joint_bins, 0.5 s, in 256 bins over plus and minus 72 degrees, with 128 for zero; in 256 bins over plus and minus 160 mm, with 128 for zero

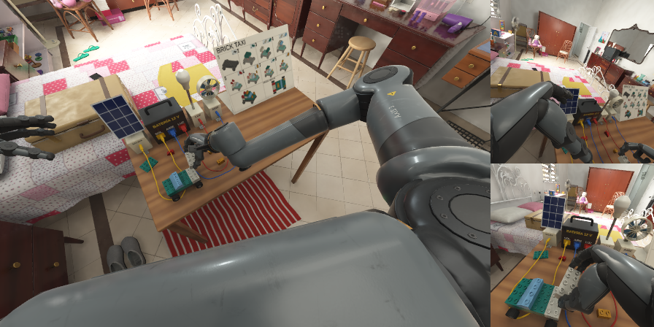R joints 72 46 -101 117 16 -38 121, 474 98 125, -14 47 -87, 97 26 -1, 57, tips 18 11 124, 27 84 125, 6 84 124, -14 43 56. L joints -67 85 45 110 -22 30 167, 468 389 324, 24 -77 -59, -95 -31 1, 96, tips 17 13 122, 29 -106 123, 6 -107 125, -18 -107 121. Torso joints 681. Camera 116 -15 639, 49 -11 -86, -22 -97 0

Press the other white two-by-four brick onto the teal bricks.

142 108 121 126 141 111 120 111 127 128 128 128 128 128 128 128 128 128 128 128 127 128 130 128 127 129 130 255 128 128 128 128 128 128 128 128 128 128 128 128 124
